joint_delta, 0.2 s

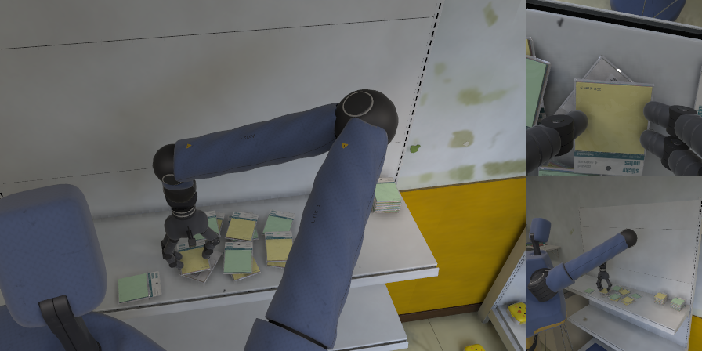R joints 115 6 -107 120 -66 14 77, 539 134 54, 0 0 -100, -58 81 -1, 52, tips 0 -37 176, 15 37 178, -15 37 178. Torso joints 879. Base. Camera -138 -337 1082, 69 27 -67, 35 -94 -1

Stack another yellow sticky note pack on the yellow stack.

R509518500495495514478486t500508498i500493499m500492499 B500500500
